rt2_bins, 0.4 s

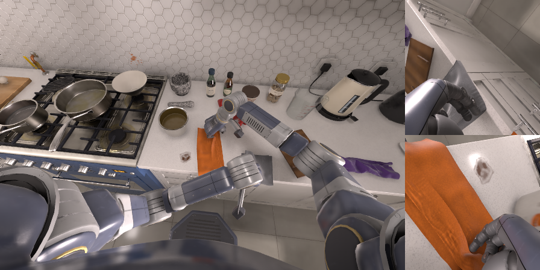R 511 -25 473, 31 -25 -92, -32 88 -34, 25, tips 15 19 124, 15 74 125, 6 44 74, -10 41 66, -21 39 59. L 299 -111 516, 37 35 -86, -2 93 37, 35, tips 15 -22 124, 24 -72 126, 6 -72 125, -10 -40 66, -21 -39 59. Base. Head 6 57. Camera 103 6 1095, 54 5 -84, 10 -100 0

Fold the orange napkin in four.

0 131 121 132 128 128 128 189 128 128 128 128 128 128 128 128 128 128 128 128 128 128 128 128 128 128 128 128 128 161 128 128 128 128 128 128 128 128 128 128 128 128 128 128 128 128 128 128 128 128
